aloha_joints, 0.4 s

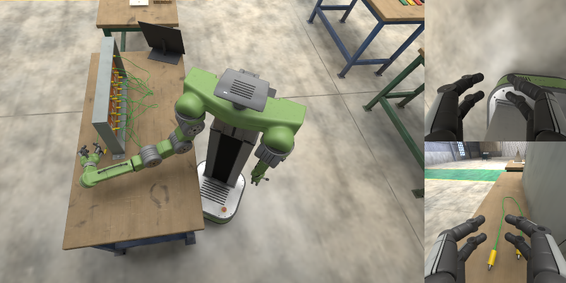R joints 43 18 45 31 73 117 -42, 292 -717 916, -68 -63 -38, -68 73 0, 34, tips 18 -25 146, 18 25 147, -18 25 146, -18 -24 146. L joints -17 -55 37 23 2 -25 -153, -147 274 412, -27 11 -96, 96 1 -27, 40, tips 18 28 147, 18 -28 147, -18 -28 147, -18 28 147. Torso joints 641. Base. Camera 634 57 2112, -48 -12 -87, -37 93 8
[-0.296, -0.952, 0.638, 0.393, 0.032, -0.438, -2.667, 0.32, 0.018, 0.028, 0.147, 0.018, -0.028, 0.147, -0.018, -0.028, 0.147, -0.018, 0.028, 0.147, 0.757, 0.315, 0.787, 0.548, 1.271, 2.039, -0.731, 0.27, 0.018, -0.025, 0.146, 0.018, 0.025, 0.147, -0.018, 0.025, 0.146, -0.018, -0.024, 0.146, 0.641, 0.000, 0.000, 0.000]

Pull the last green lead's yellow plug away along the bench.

[-0.296, -0.952, 0.639, 0.393, 0.032, -0.439, -2.667, 0.32, 0.018, 0.028, 0.147, 0.018, -0.028, 0.146, -0.018, -0.028, 0.146, -0.018, 0.028, 0.146, 0.755, 0.348, 0.755, 0.520, 1.258, 2.054, -0.714, 0.21, 0.018, -0.020, 0.146, 0.018, 0.020, 0.147, -0.018, 0.021, 0.146, -0.018, -0.020, 0.146, 0.641, 0.000, 0.000, 0.000]
